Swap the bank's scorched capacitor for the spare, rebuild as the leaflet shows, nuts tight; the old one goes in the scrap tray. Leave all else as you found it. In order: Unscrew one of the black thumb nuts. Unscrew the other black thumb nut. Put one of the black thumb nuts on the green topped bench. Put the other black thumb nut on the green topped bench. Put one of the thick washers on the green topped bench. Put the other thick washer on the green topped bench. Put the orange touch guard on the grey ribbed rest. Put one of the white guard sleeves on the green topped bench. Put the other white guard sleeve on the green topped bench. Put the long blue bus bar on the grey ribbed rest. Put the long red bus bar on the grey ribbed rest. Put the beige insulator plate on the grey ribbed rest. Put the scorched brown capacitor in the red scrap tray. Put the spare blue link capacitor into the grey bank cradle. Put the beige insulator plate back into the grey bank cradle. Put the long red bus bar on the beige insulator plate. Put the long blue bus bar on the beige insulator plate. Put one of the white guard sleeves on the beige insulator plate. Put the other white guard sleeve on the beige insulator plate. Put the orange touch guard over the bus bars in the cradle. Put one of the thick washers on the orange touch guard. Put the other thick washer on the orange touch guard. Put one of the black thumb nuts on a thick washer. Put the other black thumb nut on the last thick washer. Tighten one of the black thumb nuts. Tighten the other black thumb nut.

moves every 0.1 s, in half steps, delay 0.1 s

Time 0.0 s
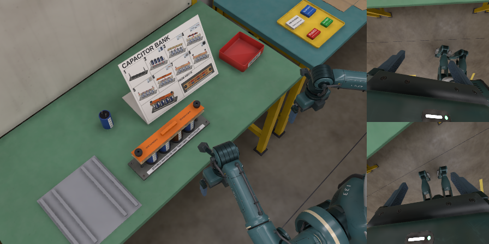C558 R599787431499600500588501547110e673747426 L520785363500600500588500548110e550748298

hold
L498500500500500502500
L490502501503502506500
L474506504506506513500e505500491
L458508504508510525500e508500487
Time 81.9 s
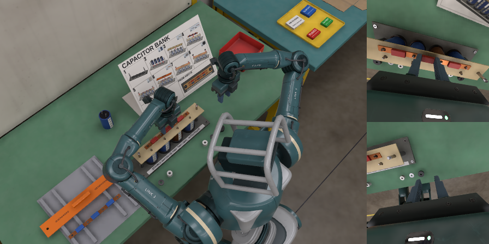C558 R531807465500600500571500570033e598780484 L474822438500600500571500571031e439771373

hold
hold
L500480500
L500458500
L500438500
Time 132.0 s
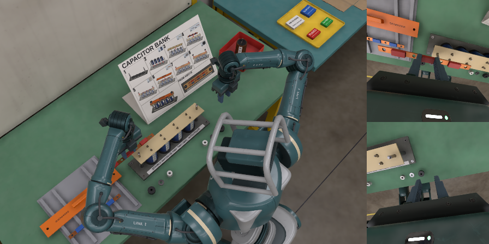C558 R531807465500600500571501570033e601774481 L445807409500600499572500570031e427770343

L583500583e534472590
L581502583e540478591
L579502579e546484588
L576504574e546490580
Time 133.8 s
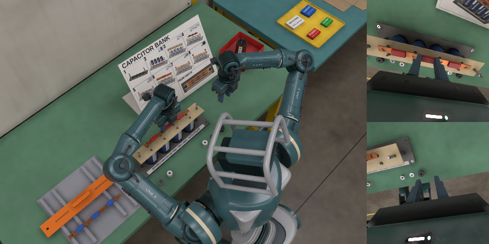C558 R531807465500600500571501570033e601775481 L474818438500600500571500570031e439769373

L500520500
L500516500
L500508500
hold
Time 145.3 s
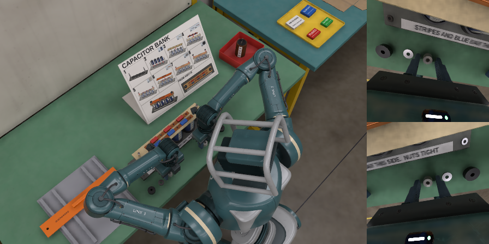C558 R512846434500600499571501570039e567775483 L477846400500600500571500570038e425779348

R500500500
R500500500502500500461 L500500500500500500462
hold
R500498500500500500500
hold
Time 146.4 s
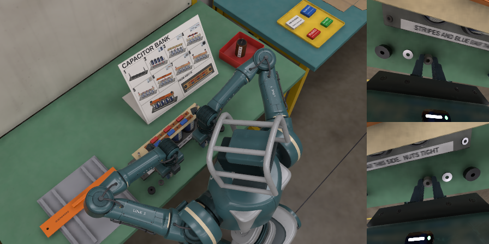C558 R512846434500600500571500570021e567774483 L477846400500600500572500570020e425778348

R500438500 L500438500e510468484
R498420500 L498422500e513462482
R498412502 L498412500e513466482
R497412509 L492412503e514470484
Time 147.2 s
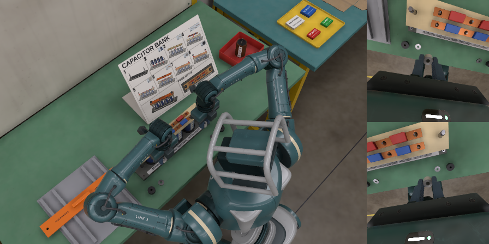C558 R509812443500600499571501570021e575765480 L468812403500600500572499570020e428768340

R475482591 L409480528e491514495
R481504574 L425504523e492516499
R488518544 L454520515
R494524517 L479526507
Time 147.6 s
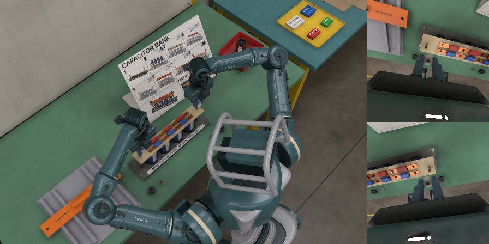C558 R504809461500600499571501570021e575769481 L450809409500600500571500570020e427771340

R499518504 L494520501
R500508500
L500502500
R500502500
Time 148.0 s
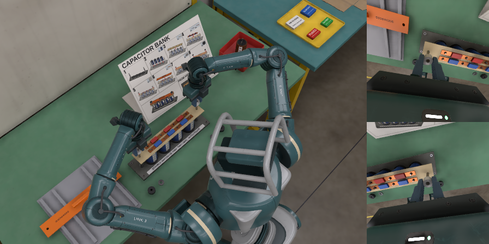C558 R504812462500600500571500570021e575770482 L448812409500600500571500570020e426773339

hold
hold
R500502500 L500502500
R498508500 L502508500
R498524500 L502526500
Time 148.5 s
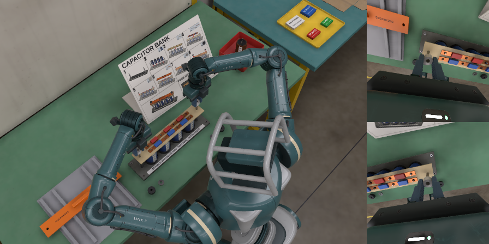C558 R504812462500600500571500570021e575770482 L448813409500600500571500570020e426773339

R500538500e503510506 L500538500
R502528500e505504503 L500528500
L500510500
R500500500
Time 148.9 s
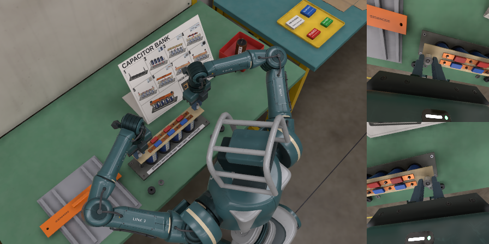C558 R503818462500600500571500570021e576771483 L448818409500600500571500570020e425775339

hold
R500500500 L500500500
R500508500 L500508500
R500516500 L500516500
R500518500 L500518500
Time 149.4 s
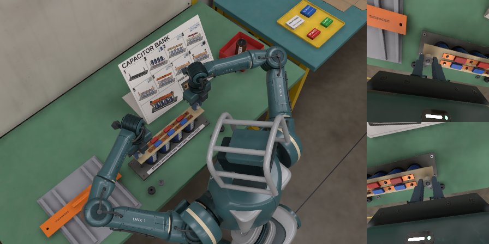C558 R503819462500600500571500570021e575772483 L449820409500600500571500570020e425776339

R500516500 L500516500
R500510500
hold
hold
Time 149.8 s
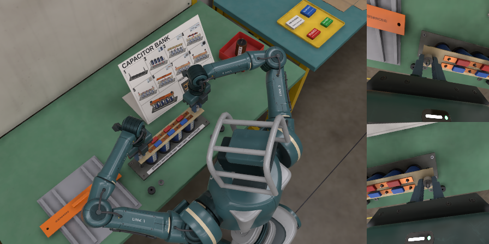C558 R503822462500600500571500570021e575773484 L449822409500600500571500570020e424777339

hold
R500498500500500500512 L500502500500500500512
hold
R500500500
hold
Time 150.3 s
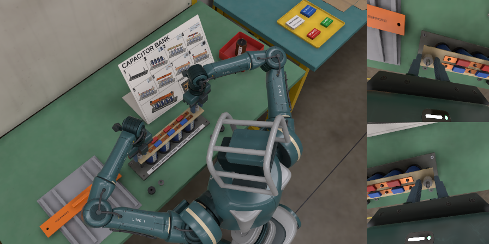C558 R503822462500600500571500570033e575773484 L449822409500600500571500570032e424777339

R500496500 L500490500
R500490500 L500472500
R500480500 L500454502
R500466500 L500438502e512472502
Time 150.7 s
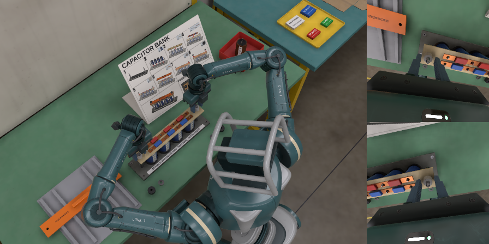C558 R503819462500600500571500570033e575772483 L449817409500600500571500570032e425775339

R500456500 L491442495500500500517e511476494
R500452500 L477466483e503494481
R502458500 L451488469500500498531e495510464
R508470501 L424496455
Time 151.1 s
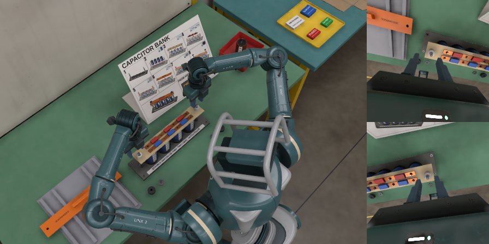C558 R504810462500600500571500570033e575769482 L443808405500600500571500570053e426773335

R518482501 L409500445500500500530
R531492501 L404502440
R545498503 L402506438498500500527
R557500506e555506502 L402514438e500526447
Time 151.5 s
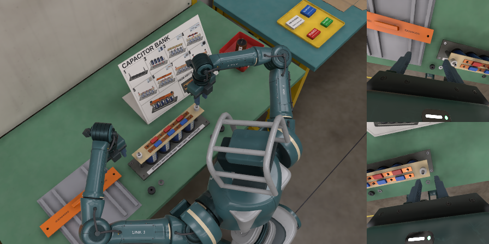C558 R510807463500600500571500570033e581769482 L422809392501600500571499570089e424780322

R564500507 L400534438e501530449
R567500504 L400562438e501538451
R561500503 L407584443
R551500504 L420590451
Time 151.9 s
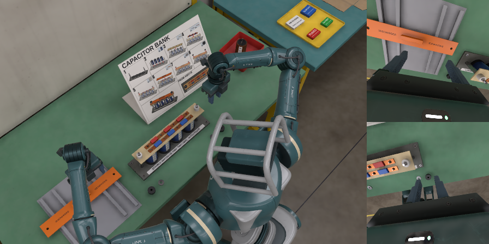C558 R524807464499600500571500570033e595773482 L401821379501600500571499570098e424788312

R539500502 L442580464500502502500
R527500502 L469560480
R514500502 L487536494
L496516499
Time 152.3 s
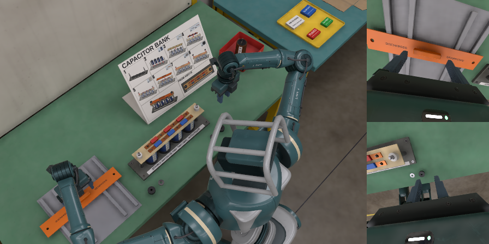C558 R531807465500600500571500570033e601775482 L393834374500600500572500569098e425794308

hold
hold
hold
R500500500 L502516502
L504530501
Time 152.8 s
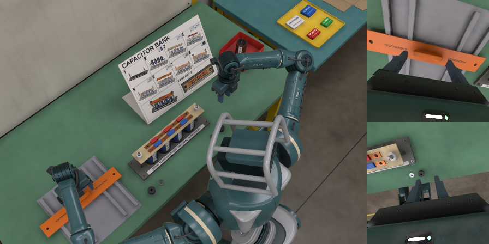C558 R531807465500600500571500570033e601775482 L392835374500600500572500570098e425794307

L502532502
L500524500
L500514500500498500500
hold
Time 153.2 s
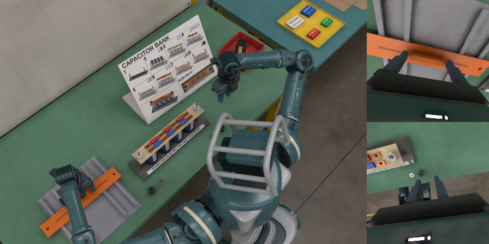C558 R531807465500600500571500570033e601775482 L393842374500600500572500570098e425796307

hold
L500498500500500500460
L500498500500500500460
L500500500500500500460
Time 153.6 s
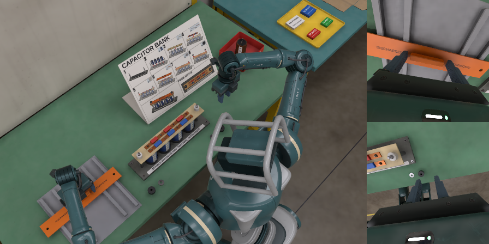C558 R531807465500600500571500570033e601775482 L393842374500600500571500570088e425796307

L500500500500500500460
L500500500500500500460
L500500500500500500490
L500500500500500500490
L500500500500500500490
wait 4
L500482500
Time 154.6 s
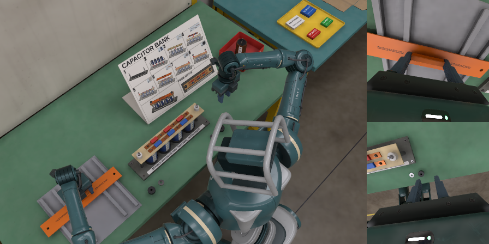C558 R531807465500600500571500570033e601775482 L393842374500600500571500570079e425796307

L500460500
L500432502
L502414502e500470514
L509404507e499460522
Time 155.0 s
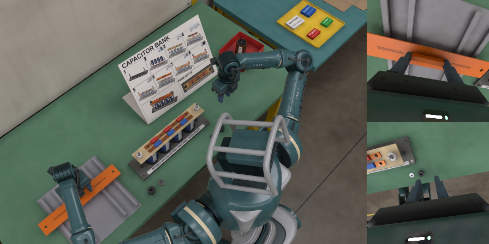C558 R531807465500600500571500570033e601775482 L393831374500600500571500570079e424792309

L521406517
L546414536
L570426552
L586452564
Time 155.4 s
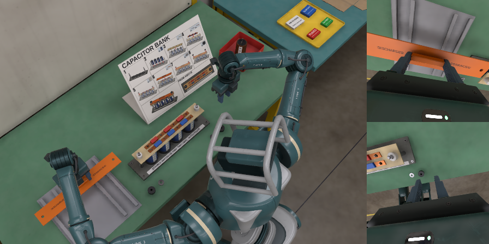C558 R531807465500600500571500570033e601775482 L400811380500600500571500570079e424783316

L594478571e504460542
L596494573e508456543
L596498571e507464549
L596500571e507470558
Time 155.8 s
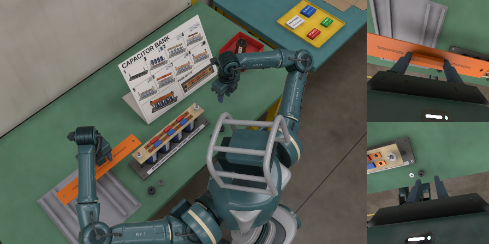C558 R531807465500600500571500570033e601775482 L421806395500600500571500570079e425775326

L596502573e510470565
L598502572502500500500e515470571
L598502572e519472576
L598500572e526472581
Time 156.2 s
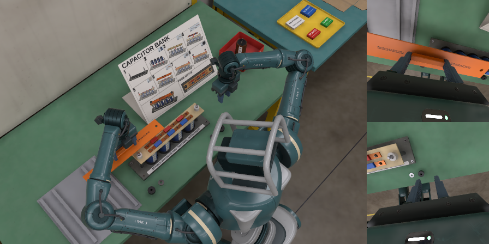C558 R531807465500600500571500570033e601775482 L442806411500600500571500570079e428768342

L596500573e533474584
L596500571e539476585
L593502569e543480583
L584504562e543484574
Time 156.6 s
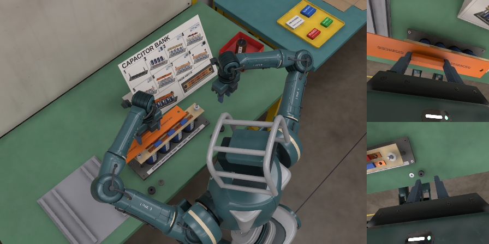C558 R531807465500600500571500570033e601775482 L463806426500600499571501570079e437763361

L568508550
L541518532
L518526513
L505518503
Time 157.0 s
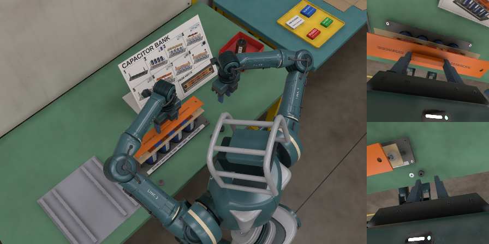C558 R531807465500600500571500570033e601775482 L476809436500600500571500570079e442763370

L500506502
hold
hold
L500502498
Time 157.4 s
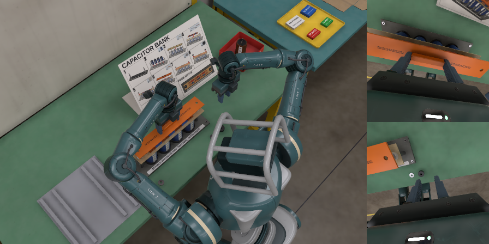C558 R531807465500600500571500570033e601775482 L476811436500600500571500570079e442763370

L501508496
L500524498
L500538500
L500528500
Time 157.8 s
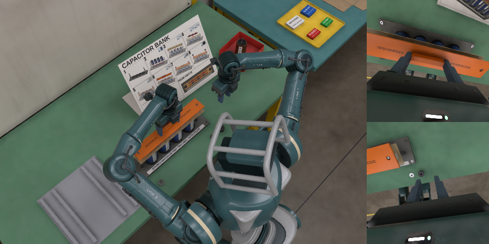C558 R531807465500600500571500570033e601775482 L476816436500600500571500570079e440765371

hold
hold
L500504500500500500513
hold
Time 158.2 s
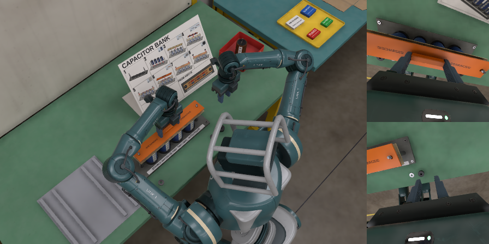C558 R531807465500600500571500570033e601775482 L476817436500600500571500570083e440765371

L500502500
hold
R497504496500500500507 L500490500
R495510491 L500474500
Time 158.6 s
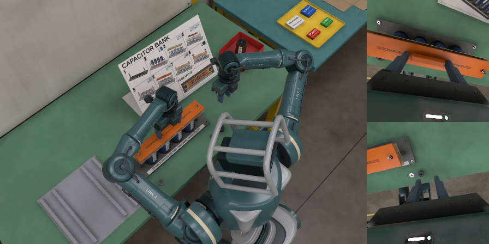C558 R531808464500600500571500570033e600775482 L476817436500600500571500570092e440765370

R491522479 L500462498500500500490
R485536466 L499460492e508480489
R479548455 L494470471500500500473
R474554445e464490503 L485486440
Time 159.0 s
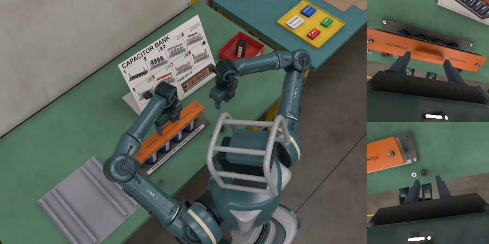C558 R527815457500600500571500570040e597775483 L476809433500600500571500570074e441762367

R471554440 L481512412500500500474
R473554443 L478538394
R477558453 L475562386500500500483e453528400
R483558466 L475582384e456540397
